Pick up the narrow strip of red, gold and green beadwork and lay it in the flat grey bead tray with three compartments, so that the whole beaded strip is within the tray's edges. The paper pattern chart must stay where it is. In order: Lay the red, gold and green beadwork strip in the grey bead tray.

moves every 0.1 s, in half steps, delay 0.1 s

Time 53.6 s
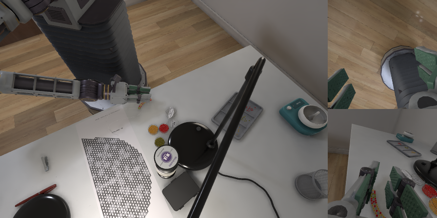C561 R472663356595529511512500401024e330598341 L500618485500600500472500404112e485582581

R498500499500492500500
R497498501501490498500
R497500505501488498500
R497502505501484498500
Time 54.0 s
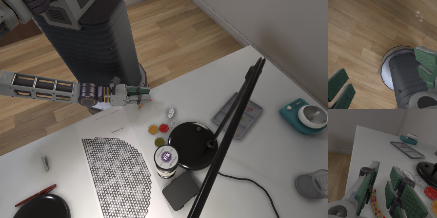C561 R472663355594528517518500402024e332595340 L500618485500600500472500404112e485582581

R496502503501482498500
R496502503500488500500
hold
R499496502
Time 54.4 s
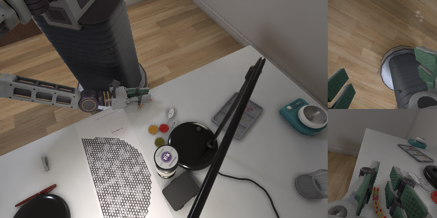C561 R472665355592528527528500404024e336592338 L500618484500600500472500404112e485582581

hold
R499498502500498500494
R508504506
R517510511501500498500
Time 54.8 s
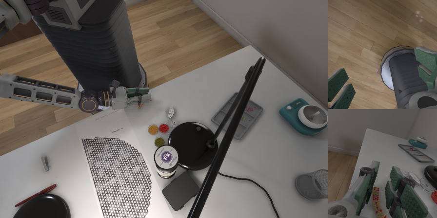C561 R472665355592528528529500404023e336592338 L500618485500600500472500404112e485582581

R519514512
R512514508500500500500
R504510504
hold
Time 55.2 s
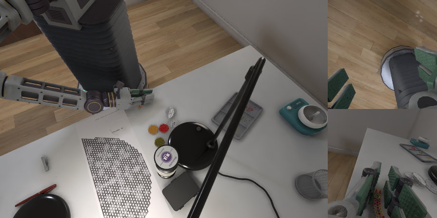C561 R475668357592527528529501404018e341593336 L500618485500600500472500404112e485582581

hold
R498496504
hold
R496496503
R495496502500500500496
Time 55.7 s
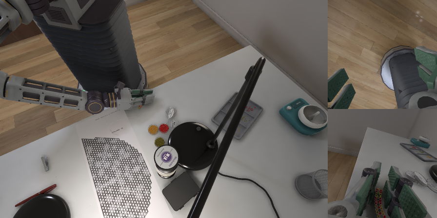C561 R475669357592527528529501404018e342593336 L500618485500600500472500404112e485582581

hold
hold
R499500502
R499502502
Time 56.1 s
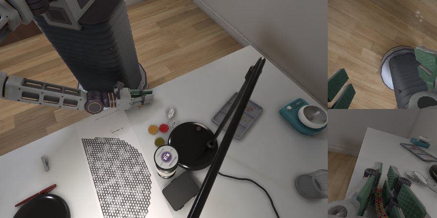C561 R475669357592527528529501404014e341593336 L500618485500600500472500404112e485582581

hold
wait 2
R499500502500500500497
hold
hold
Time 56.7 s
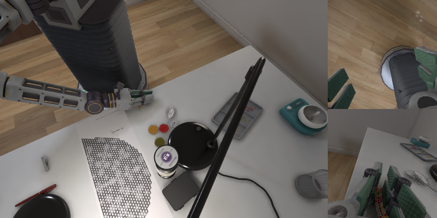C561 R475669357592527528529501404013e342593336 L500618485500600500472500404112e485582581

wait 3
R497498501
R497496501500500500503
R497496501498494499500
R497496501497488501500
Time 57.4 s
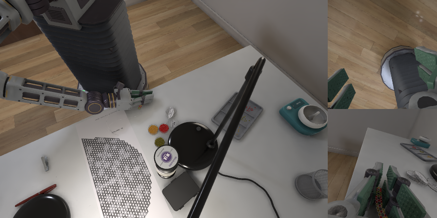C561 R475669357592527529529501404011e342593336 L500618485500600500472500404112e485582581

hold
R499500502500496500500
L498498504
hold
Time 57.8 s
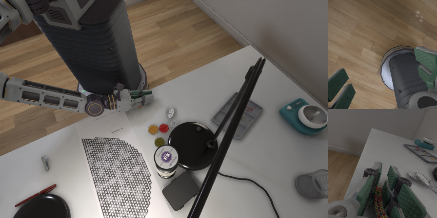C561 R475669357590527534535501406014e342593336 L500618485500600500472500404112e485582581

R499500502
R499500502500500500497
hold
hold
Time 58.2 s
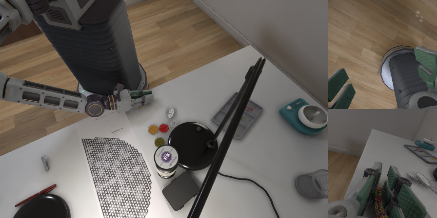C561 R474669357590526534535501406012e343593336 L500618485500600500472500404112e485582581

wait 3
R500494500
R500488500497502501500
R497480501
R496474503
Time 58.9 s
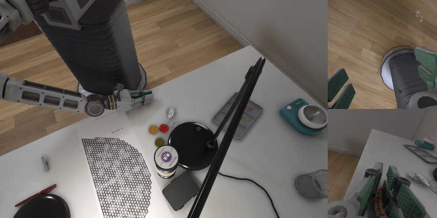C561 R475669357590527534535501406012e342593336 L500618485500600500472500404112e485582581

R495472502
R496468500
R495466502
R497466501
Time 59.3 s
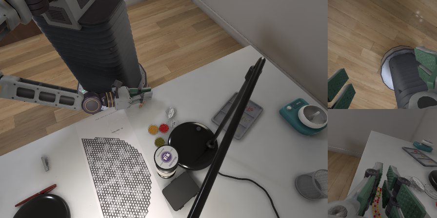C561 R474663357590527533534500406012e338592337 L500618485500600500472500404112e485582582

R497478501
hold
hold
hold
